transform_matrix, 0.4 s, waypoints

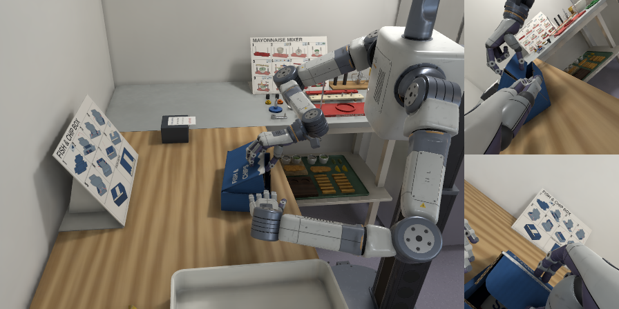R 470 56 127, 42 8 -90, 89 14 43, 41, tips 16 12 125, 24 69 125, 6 68 125, -10 41 61, -22 40 55. L 436 252 43, 0 -34 -94, 2 94 -34, 29, tips 55 -104 74, 26 -143 97, 5 -152 104, -17 -137 105, -40 -123 85. Base. Camera 502 1120 797, 4 -86 -51, -100 -5 1
right matrix: -0.161 0.893 0.421 0.470 0.987 0.142 0.076 0.056 0.008 0.428 -0.904 0.127; gripper: 0.041; thumb: 0.016 0.012 0.125; index: 0.024 0.069 0.125; middle: 0.006 0.068 0.125; ring: -0.010 0.041 0.061; little: -0.022 0.040 0.055
left matrix: -1.000 0.018 -0.005 0.436 0.018 0.940 -0.341 0.252 -0.002 -0.341 -0.940 0.043; gripper: 0.029; thumb: 0.055 -0.104 0.074; index: 0.026 -0.143 0.097; middle: 0.005 -0.152 0.104; ring: -0.017 -0.137 0.105; little: -0.040 -0.123 0.085
base: 0.000 0.000 0.000

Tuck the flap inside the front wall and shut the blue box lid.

right matrix: -0.156 0.802 0.576 0.463 0.988 0.128 0.089 0.054 -0.002 0.583 -0.813 0.101; gripper: 0.026; thumb: 0.013 0.020 0.124; index: 0.023 0.065 0.125; middle: 0.006 0.064 0.124; little: -0.021 0.040 0.055
left matrix: -1.000 0.020 -0.005 0.472 0.021 0.977 -0.212 0.270 0.001 -0.212 -0.977 0.071; thumb: 0.056 -0.103 0.075; middle: 0.004 -0.154 0.102; ring: -0.018 -0.144 0.098
